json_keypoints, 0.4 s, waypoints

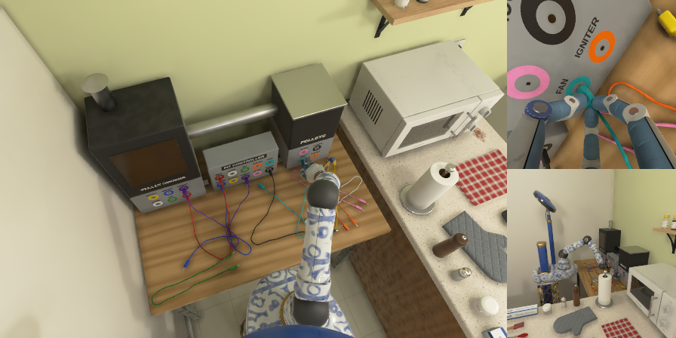R 633 -271 59, 77 0 -64, -64 0 -77, 8, tips 0 -15 147, 8 6 147, -10 5 148. Base. Camera 9 180 1335, 47 -15 -87, -32 -95 -1
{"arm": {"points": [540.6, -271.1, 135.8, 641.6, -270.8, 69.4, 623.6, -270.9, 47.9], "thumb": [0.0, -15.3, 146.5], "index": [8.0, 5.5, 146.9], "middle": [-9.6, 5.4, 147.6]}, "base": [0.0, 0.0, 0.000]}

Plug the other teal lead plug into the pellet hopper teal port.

{"arm": {"points": [551.3, -269.3, 137.7, 650.2, -269.0, 69.0, 637.5, -269.0, 53.6], "thumb": [0.0, -15.7, 146.4], "index": [-4.5, 0.8, 140.2], "middle": [3.9, -1.4, 140.3]}, "base": [0.2, 0.0, 0.000]}
